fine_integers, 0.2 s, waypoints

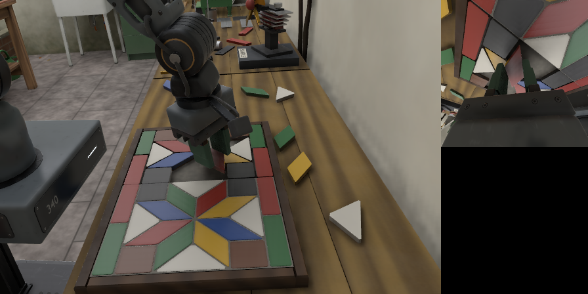R 450 15 40, 10 12 -99, -62 -77 -15, 30. Camera 541 -528 365, -12 86 -50, 99 10 -6
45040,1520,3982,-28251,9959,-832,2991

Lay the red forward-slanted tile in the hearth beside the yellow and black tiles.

45066,1418,3372,-28099,9914,-962,2396
